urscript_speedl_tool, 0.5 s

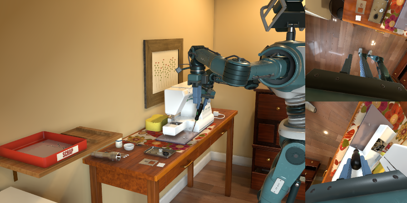R 284 435 1838, -25 95 17, -95 -20 -25, 25. L 192 287 1350, 0 100 1, 49 0 87, 24. Base. Camera 1382, 0 21 98, 100 2 0

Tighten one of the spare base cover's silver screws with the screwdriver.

speedl(in_tool([-0.002, -0.002, -0.001, 0.00, 0.00, -2.03]), a=5) # right
rq_move(254) # right
speedl(in_tool([0.000, 0.000, 0.000, 0.00, 0.00, 0.00]), a=5) # left
rq_move(198) # left
set_base([0.000, 0.000, 0.000])
